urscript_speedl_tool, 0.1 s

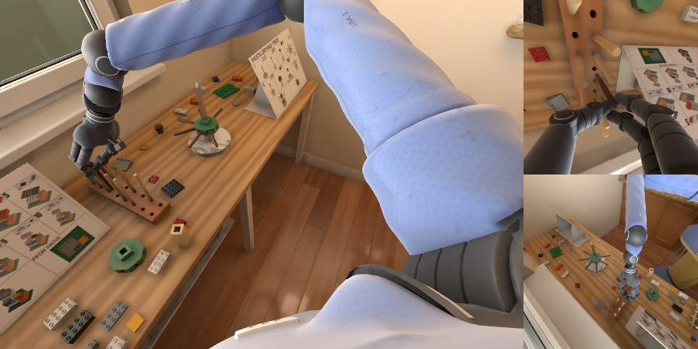R -504 511 467, -50 86 -14, -40 -37 -84, 0, tips 0 -10 176, 15 14 179, -15 3 175. Base. Camera 689, 0 76 65, 100 0 0

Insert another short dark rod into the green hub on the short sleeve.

speedl(in_tool([-0.082, 0.077, -0.227, 0.02, 0.01, 0.10]), a=5)
rq_move(255)
set_thumb([0.000, 0.000, 0.000])
set_index([0.000, 0.000, 0.000])
set_middle([0.000, 0.000, 0.000])
set_base([0.000, 0.000, 0.00])
